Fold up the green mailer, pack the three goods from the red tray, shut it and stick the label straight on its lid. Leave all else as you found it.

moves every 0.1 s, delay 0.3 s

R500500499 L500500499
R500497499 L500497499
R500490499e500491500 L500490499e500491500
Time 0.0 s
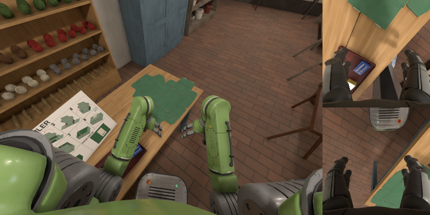C556 R546652301500600500401500511126t518426647i518574647m482574647r482426647e549617230 L480664312500600500599500488126t518574647i518426647m482426647r482574647e451619243

R500482499e500482500 L500482499e500483500
R500476499e500476500 L500475500e500477500
R500474499e500475500 L500474499e500476501
R500475499e500477500 L500476499e500477500
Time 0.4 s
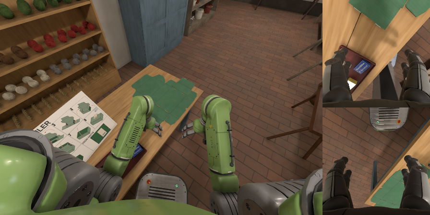C556 R546651301500600500401500511126t518426647i518574647m482574647r482426647e549617229 L480663312500600500599500488126t518574647i518426647m482426647r482574647e451620243

R500478499e500479500 L500479499e500478500
R500484500e500483500 L500483500e500481499
R499491500e501490499 L500491499e499489499
Re500498500 L499498499
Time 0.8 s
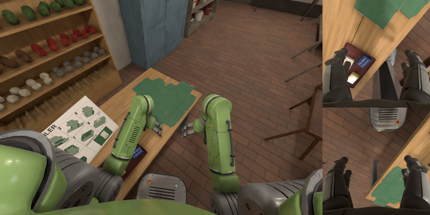C556 R546650301500600500401500511126t518426647i518574647m482574647r482426647e549617230 L480662312500600500599500488126t518574647i518426647m482426647r482574647e451620243

Re501500499 Le499500499
hold
hold
R500500499
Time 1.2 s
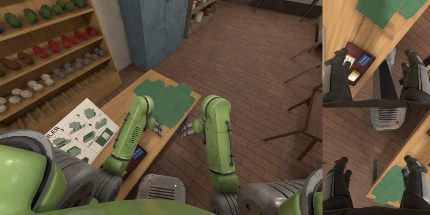C556 R546651301500600500401500511126t518426647i518574647m482574647r482426647e549616230 L480663312500600500599500488126t518574647i518426647m482426647r482574647e451618243

B500498502
B501493506
B502487511
B502481516
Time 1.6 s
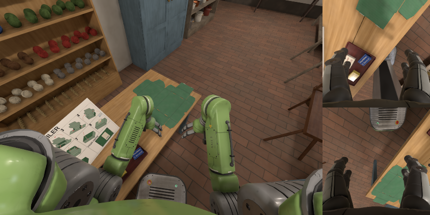C556 R546651301500600500401500511126t518426647i518574647m482574647r482426647e549616229 L480663312500600500599500488126t518574647i518426647m482426647r482574647e451619243

B503475521
B504470526
B505465531
B505460535
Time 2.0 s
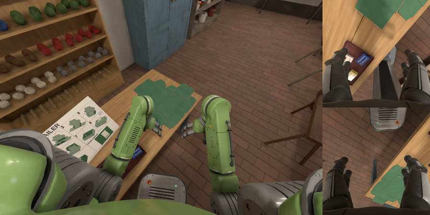C556 R547651301500600500401500511126t518426647i518574647m482574647r482426647e549616229 L480663312500600500599500488126t518574647i518426647m482426647r482574647e451618243

B506456539
B507452543
B508447546
B509443549
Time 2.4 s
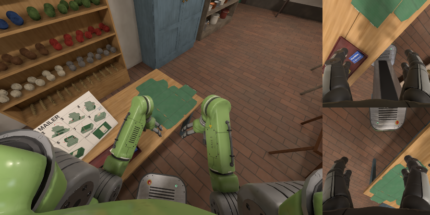C556 R546651301500600500401500511126t518426647i518574647m482574647r482426647e550616230 L480663312500600500599500488126t518574647i518426647m482426647r482574647e452619243

B510441552
B510439554
B510436556
B510435557
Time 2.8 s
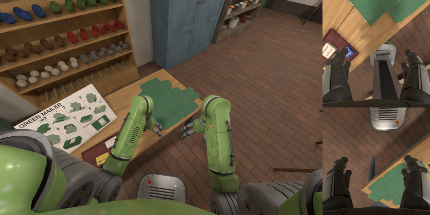C556 R546651302500600500401500511126t518426647i518574647m482574647r482426647e547616229 L480663312500600500599500488126t518574647i518426647m482426647r482574647e449619244

B511434558
B511433559
B511432560
B511433559
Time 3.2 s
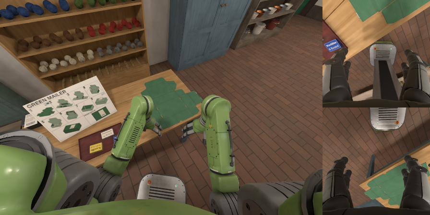C556 R546651301500600500401500511126t518426647i518574647m482574647r482426647e549616230 L480663312500600500599500488126t518574647i518426647m482426647r482574647e451619243

B511434558
B510436556
B510438555
B509440553
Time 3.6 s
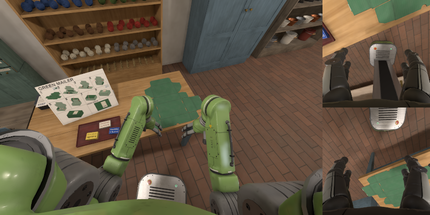C556 R546651302500600500401500511126t518426647i518574647m482574647r482426647e546616229 L479663312500600500599500488126t518574647i518426647m482426647r482574647e448619244

B509443550
B508446547
B508450544
B507453541
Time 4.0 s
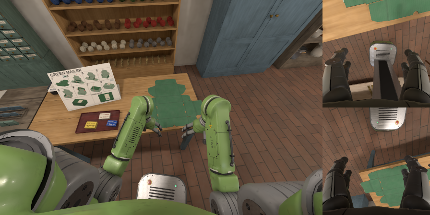C556 R546651301500600500401500511126t518426647i518574647m482574647r482426647e546616229 L479663312500600500599500488126t518574647i518426647m482426647r482574647e448619244

B506458536
B505463532
B504469528
B503474524
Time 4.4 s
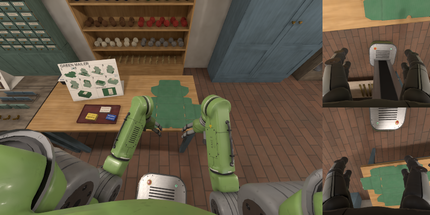C556 R546651301500600500401500511126t518426647i518574647m482574647r482426647e546616229 L479663312500600500599500488126t518574647i518426647m482426647r482574647e449618244

B502479518
B502484513
B501490508
hold
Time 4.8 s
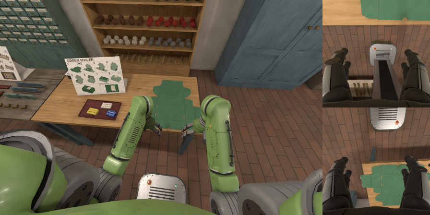C556 R545651301500600500401500511126t518426647i518574647m482574647r482426647e548616230 L479663312500600500599500488126t518574647i518426647m482426647r482574647e450618243

hold
hold
hold
hold
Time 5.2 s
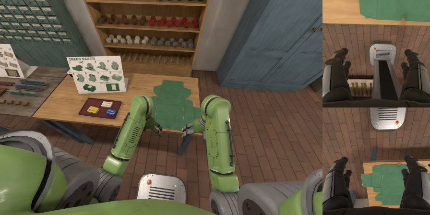C556 R545651301500600500401500511126t518426647i518574647m482574647r482426647e548616229 L479663312500600500599500488126t518574647i518426647m482426647r482574647e450618243

hold
hold
Lt500505498i500495498m500495498r500505498
Lt500514492i500486493m500486493r500514493
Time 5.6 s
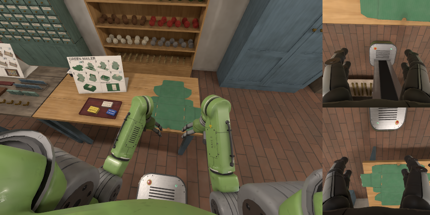C556 R546651301500600500401500511126t518426647i518574647m482574647r482426647e550616230 L480663312500600500599500488126t518574647i518426647m482426647r482574647e452618243

Lt500522485i500478486m500478486r500522486
Lt500521484i500477485m500477485r500523485
Lt500514488i500484488m500484488r500516488
Lt500506495
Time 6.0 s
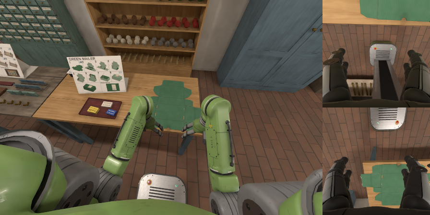C556 R546651301500600500401500511126t518426647i518574647m482574647r482426647e549616230 L480663312500600500599500488126t518584641i518417643m482417643r482583643e451618243

Lt500501498
hold
hold
Rt500495498i500505498m500505498r500495498
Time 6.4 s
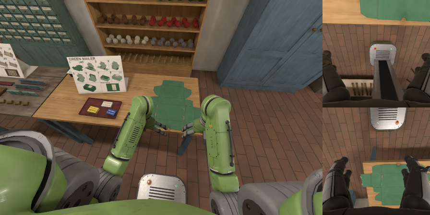C556 R546651301500600500401500511126t518426647i518574647m482574647r482426647e549616230 L480663312500600500599500488126t518601628i518399630m482399630r482601630e451618243

Rt500486492i500515493m500515493r500485493
Rt500478485i500523486m500523486r500477486
Rt500478483i500522484m500522484r500478484
Ri500515488m500515488r500485488
Rt500495494
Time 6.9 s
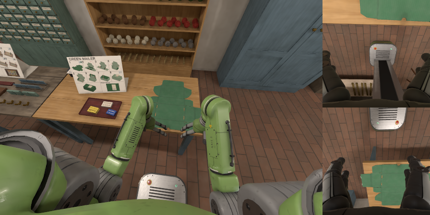C556 R546651301500600500401500511126t518416642i518583643m482583643r482417643e549616230 L480663312500600500599500488126t518600627i518398628m482398628r482602628e451618243

hold
hold
R507502501500493497500t500503502i500497502m500497502r500503502 L489502509503502504500t500497503i500503502m500503502r500497502e501505502
R514505503500485494500t500508507i500490506m500490506r500510506 L477504520507505508500t500491508i500510506m500510506r500490506
R521508505500477491500t500513511i500487508m500487508r500513508 L465505530510507512500t500488510i500513508m500513508r500487508
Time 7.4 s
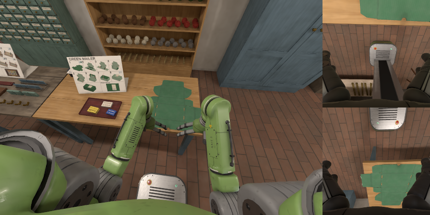C556 R546651301500600500401500511126t518400627i518601630m482601630r482399630e549616230 L480663312500600500599500488126t518600627i518398628m482398628r482602628e451618243

R527510507499472489500t500511509i500488508m500488508r500512508 L457505536512508516500t500488509i500513508m500513508r500487508
R531510509497469487500t500511508i500489507m500489507r500511507 L452502539513508518500t500488509i500512508m500512508r500488508
R532509510496467486500t500510507i500488508m500488508r500512508 L450497540514509520500t500489507i500512508m500512508r500488508
R532507511495467485500t500510506i500488507m500488507r500512507 L451492539514509521500t500489506i500511507m500511507r500489507
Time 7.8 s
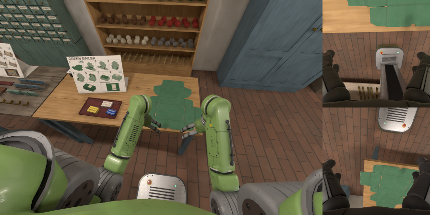C556 R552652303508600501401508491126t518408634i518592635m482592635r482408635e549616230 L470664320490599509598511483126t518592634i518406634m482406634r482594634e452620244

R532506512494467485500t500509505i500489505m500489505r500511505 L453489537513509521500t500490504i500511505m500511505r500489505
R532504513493468484500t500508503i500488503m500488503r500512503 L456484534512509521500i500511503m500511503r500489503
R532503514493468483500t500506501i500490501m500490501r500510501 L460480533512510522500t500495501i500510502m500510502r500490502
R532501516492468483500t500505500i500488500m500488500r500512500 L465476533512510522500t500496500i500511501m500511501r500489501
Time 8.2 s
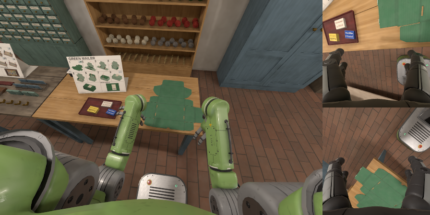C556 R566657307526596503420523445126t518421644i518579644m482579644r482421644e549616231 L449663338466589529588542475126t518578644i518420643m482420643r482580643e452623247

R531499517491469482500t500505500i500489500m500489500r500511500 L470473531511510522500t500495500i500513500m500513500r500487500
R531497519491470481500t500508500i500488500m500488500r500512500 L476469530511511521500t500493500i500512500m500512500r500488500
R530494522491471480500t500510500i500488500m500488500r500512500 L481466528511511521500t500490500i500511500m500511500r500489500
R529491524491472479500t500509500i500488500m500488500r500512500 L486463527511511521500t500491500i500512500m500512500r500488500
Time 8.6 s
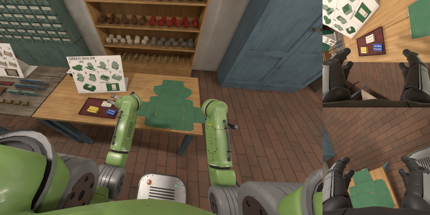C556 R580658314545589509461529412118t518431647i518564647m482564647r482436647e549618233 L431655354446569548566570474119t518569647i518434647m482434647r482566647e452626249

R528487528492472478500t500509500i500488500m500488500r500512500 L490462527511511521500t500492500i500512500m500512500r500488500
R526483532494473476500t500509500i500488500m500488500r500512500 L495459526512511521500t500492500i500512500m500512500r500488500
R524477536496474474500t500509500i500488500m500488500r500512500 L499459525512511521500t500491500i500512500m500512500r500488500
R520468540500475472500t500510500i500488500m500488500r500512500 L504459524512511520500t500490500i500512500m500512500r500488500
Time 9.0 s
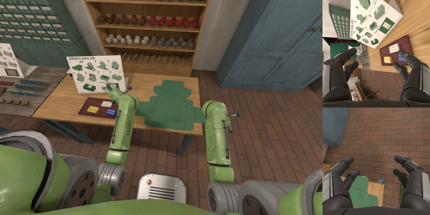C556 R592656323561577519504521402095t518441647i518551647m482551647r482449647e550619235 L422643365438546564541588476096t518560647i518447647m482447647r482553647e452628250

R516460544505476472500t500510500i500488500m500488500r500512500 L508460523513511520500t500490500i500512500m500512500r500488500
R513451543508479470500t500510500i500488500m500488500r500512500 L514463521512513519500t500490500i500512500m500512500r500488500
R509446540509482469500t500511500i500489500m500489500r500511500 L519466519510514519500t500490500i500512500m500512500r500488500
R501445536509483468500t500512500i500495500m500495500r500505500 L525470517509515519500t500488500i500505500m500505500r500495500
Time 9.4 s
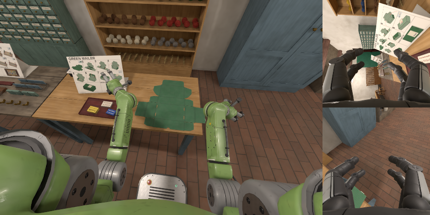C556 R605645341575551543550500413065t518454647i518535647m482535647r482465647e550622238 L421622379441512580506599490067t518547647i518464647m482464647r482536647e452630253

R494446533508483467500t500513500i500496500m500496500r500504500 L530477517507517518500t500488500i500505500m500505500r500495500
R485451530506482467500t500512500 L535486514504518518500t500487500i500503500m500503500
R477459528503481468500t500507497i500487496m500487496r500513496 L538493512501518518500t500496499i500507498m500507498r500493498
R467472527499481469500t500502500i500499500m500499500r500501500e503514508 L540502508498518517500t500488496i500520493m500520493r500480493
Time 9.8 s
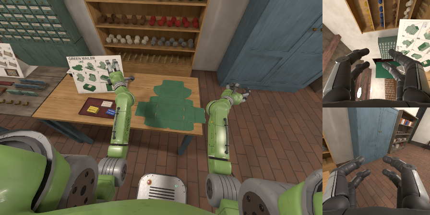C556 R608622359573511567568481429039t518468647i518522647m482522647r482478647e551625241 L429607388459484590477597507041t518534647i518477647m482477647r482523647e452632256

R460484525495480469500t500501500e503511507 L541509505496518517500t500497499i500502499m500502499r500498499
R454499522491479471500t500501501 L541516502495518518500t500490498i500509497m500509497r500491497
R450512518488478473500 L541521499493518517500t500502502i500490504m500490504r500510504
R447524513486477474500 L539526495491518517500
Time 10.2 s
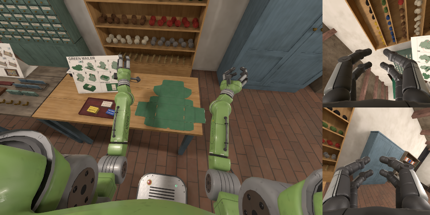C556 R601606371554482582569454444021t518479646i518515645m482515645r482485645e552629245 L444603394485475596458589517025t518523646i518482646m482482646r482518646e451631258

R447531508484477475500 L537527493491517517500i500491503m500491503r500509503
R449540502482477477500 L534531490490517517500
R452545497480477478500e500487500 L531534488489516516500e500491501
R458550490479477478500 L527537486488516516500e500500501
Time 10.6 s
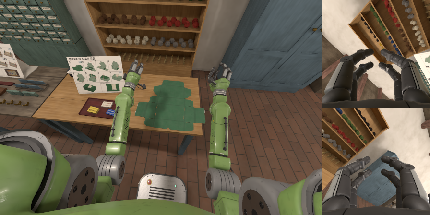C556 R576610382513481597553418477024t518480647i518520647m482520647r482480647e552627245 L465613395519486597439576523018t518518646i518484646m482484646r482516646e451623257

R465554483478478478500e501495501 L523538484487515517500e500502501
R474557476477480478500e501495501 L518539481487514517500e500503501
R482559471476481478500e501496502 L514541478487514517500e500503501
R494560466476484477500e501501502 L508541476486513517500e500500501
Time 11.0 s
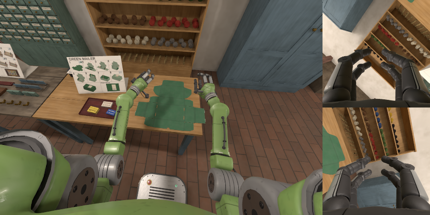C556 R557627382483506598527404511024t518480647i518520647m482520647r482480647e552621245 L478626391540505591429565527023t518520647i518480647m482480647r482520647e451619257

R506560466476487475500 L502542475485511518500e500500501
R521557477481490472500 L495543474485509519500e500498501
R531551494488490469500 L489544476485507519500e500496502
R532542511493487468500 L479547485486501519500e500495507
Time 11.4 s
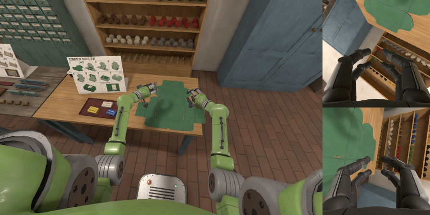C556 R547653371465546582488411544024t518480647i518520647m482520647r482480647e552621244 L486645382553534578420551532023t518520647i518480647m482480647r482520647e451621256

R528532524496483468500e503503520 L471548499487496519500e501498515
R525523532498480469500 L470546521490493518500
R522517536498478471500 L473542541493492517500
R520508537498479473500 L480529554496493515500
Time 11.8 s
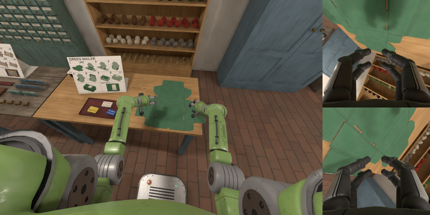C556 R559680365482577562441442556024t518480647i518520647m482520647r482480647e554622252 L481668372545567560410533530023t518520647i518480647m482480647r482520647e451619257

R517504535499480475500 L485517557498494514500
R513499529500483479500 L490505550501495511500
R509496521500486484500 L494497538502496508500
R505495511500492491500 L497494521
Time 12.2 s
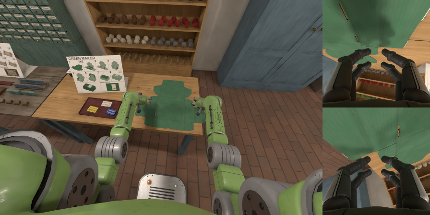C556 R569687379498583556408476533024t518480647i518520647m482520647r482480647e556621269 L468686386521582554403513518024t518520647i518480647m482480647r482520647e452618276

R502496503 L499495507
hold
hold
L500499500501500500500
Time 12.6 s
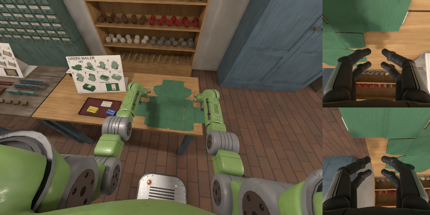C557 R574687388507583556401499513024t518480647i518520647m482520647r482480647e557618278 L465687402508583555401501513024t518520647i518480647m482480647r482520647e454614293

hold
R500504500e500495504 L501503500
R500514499 L501512499
R500519499 L500519499
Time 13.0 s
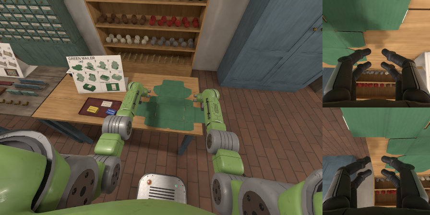C556 R574687389507583556401500513024t518480647i518520647m482520647r482480647e557618279 L465687403508583556401501513024t518520647i518480647m482480647r482520647e455614294

R500520499 L500520499499500500500
R500515499 L500515499
R500513498 L500512498
R500508499 L500508498
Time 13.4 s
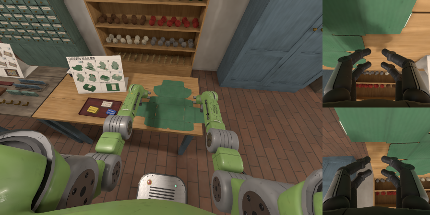C556 R574693389507583556401499513024t518480647i518520647m482520647r482480647e558618281 L465693403508583556401500513024t518520647i518480647m482480647r482520647e455615295

R500504498 L500503498
L500503498
R500504498499500500500
Lt500501500
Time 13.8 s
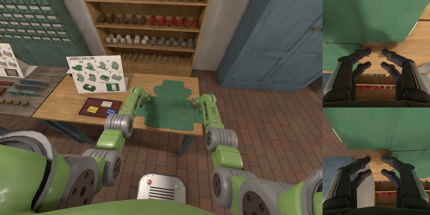C556 R574698389507582556401499513024t518480646i518520646m482520647r482480647e558619282 L465698403508583555401501513023t518520647i518480647m482480647r482520647e455616297

hold
R498503494499500500500 L501502495
R494502487498500500500 L503501486498500501500e501511486
R491501477495500500500 L502501475495500501500
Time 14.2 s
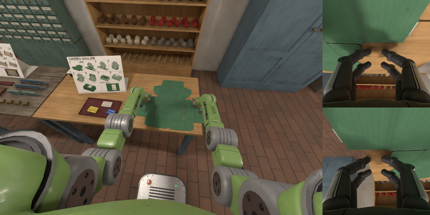C556 R574698390507582556401499513024t518480646i518520646m482520647r482480647e558619283 L465698404508583555401501513023t518520646i518480646m482480647r482520647e455616298

R491501467491499501500i500502501 L500501465491499501500
R492502461487499502500 L497501459488499502500i500498501
R493502458485499502500 L495501455485500502500
R494502458484499502500i500503501 L494502455484500502500i500497501
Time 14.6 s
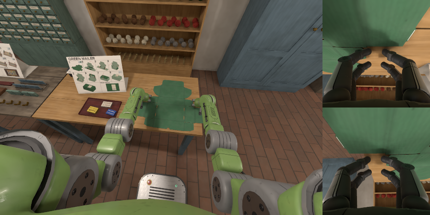C556 R572698385507584553401500513023t518480646i518519646m482520647r482480647e557620278 L466698398507585553401500513023t518520646i518481646m482480647r482520647e455620292

R494502459484499502500 L494502458485499502500
R494503462485500502500 L495502461486499502500i500498500
R495502466487500501500 L496502465487500501500
R496502474491499501500 L497502473490500501500
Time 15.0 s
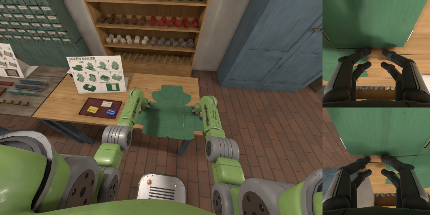C556 R569699368504593536401500512024t518480647i518519647m482520647r482480647e556619272 L464699381504593535401500512024t518520646i518480647m482480647r482520647e455619284

R498501486495500501500i500502500 L498501486
R499501495498500500500
hold
hold
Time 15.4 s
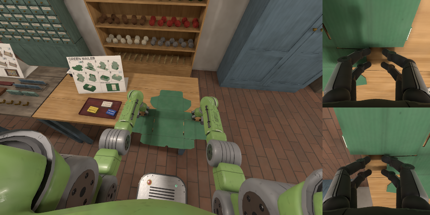C556 R567700354502598519401500511024t518480647i518520647m482520647r482480647e555617268 L462700366502598519401500511025t518520646i518480646m482480647r482520647e454617280

R498487502499496500500 L503486496501498499500
R494476506499491499500 L507474489502494497500
R488479509499483499500i500499500 L513477473506487495500i500501500
R483491508498476498500e499496508 L518487457508481493500e498510441
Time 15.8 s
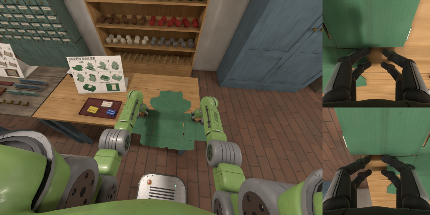C556 R567700353502598518401500511025t518480646i518520646m482520647r482480647e555617269 L462700365502598517401500511025t518520646i518480646m482480647r482520647e454617280

R480496509497471498500 L522492448510478491500
R479498510497469498500 L524493444511476489500
R478498512497468498500 L525494443511476489500
R477500511497468497500 L525496444510476489500
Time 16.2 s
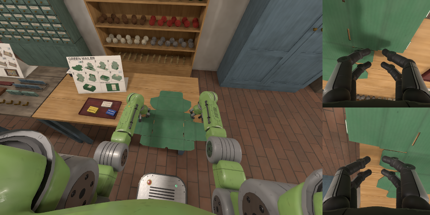C556 R563693356500599516401502488025t518480647i518521647m482520647r482480647e554614271 L467691355505597525400507494025t518520646i518479647m482480647r482520647e454617263

R478500511497468497500e492501519 L524499446510477486500
R478500511497468498500 L522502448510479482500
R477499511498468498500 L519508451510483478500
R478500510498469498500 L517513456510486474500
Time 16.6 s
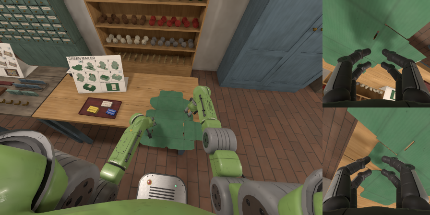C556 R554692361497599510415503448025t518480647i518520647m482520647r482480647e551612281 L476688335507591541409522466024t518520646i518480647m482480647r482520647e448615234

R481499508498472498500 L514513462509489474500
R484499507498476498500 L513512467508491477500
R486501506498480499500 L512512470507492480500
R489505505499485499500 L512515473506493482500
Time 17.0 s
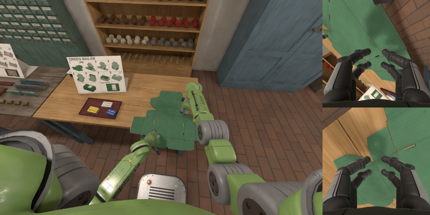C556 R545694366498600504449503414025t518480647i518520647m482520647r482480647e547612289 L486691314516581556432551447024t518520646i518480647m482480647r482520647e431624214

R492510503499489499500 L511518477506493483500
R496514502500493500500 L509517490504495487500
R499517501 L506513506502498493500
R501514498e500508503 L504509516
